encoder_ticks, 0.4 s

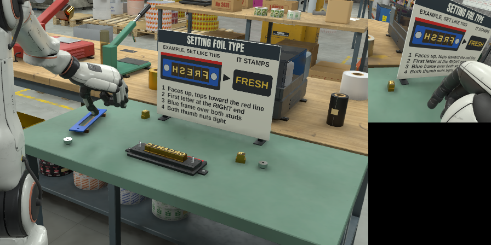R joints -26 2 117 -80 59 107, 637 106 102, 38 3 -92, 58 -78 21, 42, tips 21 23 177, 21 110 178, 9 62 106, -14 57 94, -31 56 85. Torso joints 413. Base. Camera -450 -521 553, 88 31 -37, 35 -94 4
1752,2072,3383,1143,2714,3270,42,21,23,177,21,110,178,9,62,106,-14,57,94,-31,56,85,413,0,0,2048

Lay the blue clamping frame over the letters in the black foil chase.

1714,2257,3088,1285,2974,3081,42,21,23,177,21,110,178,9,62,105,-14,58,93,-31,56,85,413,0,0,2048
